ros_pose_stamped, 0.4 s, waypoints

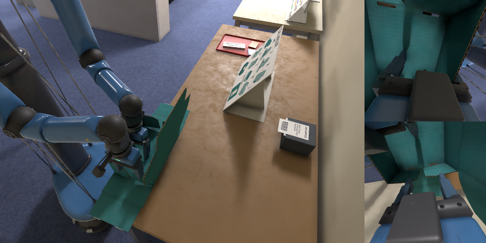R 508 -139 890, 2 1 -100, 100 3 2, 69. L 448 -31 817, 1 -21 -98, -100 -1 -1, 94. Base. Camera 811 -391 1547, -26 60 -75, 92 40 0
right_pose: {position: {x: 0.5075, y: -0.1386, z: 0.8902}, orientation: {x: 0.696, y: 0.718, z: 0.010, w: 0.006}}
right_gripper: {position: 0.0689}
left_pose: {position: {x: 0.4475, y: -0.0309, z: 0.8167}, orientation: {x: 0.708, y: -0.699, z: 0.076, w: 0.070}}
left_gripper: {position: 0.0938}
base: {forward: 0.0000, left: 0.0000, turn_left: 0.000}

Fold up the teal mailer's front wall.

right_pose: {position: {x: 0.5005, y: -0.1391, z: 0.8754}, orientation: {x: 0.696, y: 0.718, z: 0.000, w: -0.002}}
right_gripper: {position: 0.0696}
left_pose: {position: {x: 0.4469, y: -0.0302, z: 0.8058}, orientation: {x: 0.709, y: -0.698, z: 0.061, w: 0.085}}
base: {forward: 0.0001, left: 0.0001, turn_left: 0.000}
